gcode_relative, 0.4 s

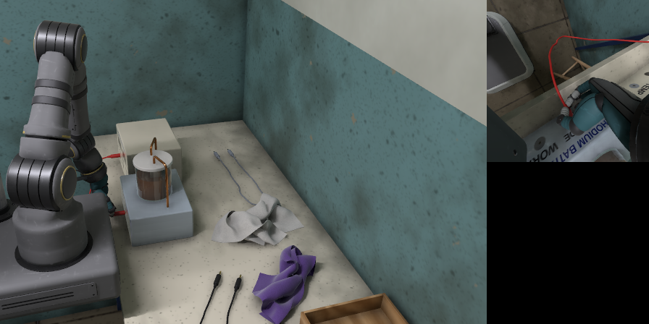R 193 240 29, 41 -62 -67, 0 73 -68, 0, tips 16 30 90, 16 46 91, 6 36 55. Base. Camera 137 -900 836, 29 82 -50, 95 -31 4

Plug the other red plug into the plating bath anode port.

G91 G1 X3.7 Y0.0 Z0.3
M100 (thumb) 0.5 1.1 -0.9
M100 (index) -0.3 -2.2 -0.3
M100 (middle) 0.0 0.9 -1.0
M100 (base) -0.3 0.0 0.0
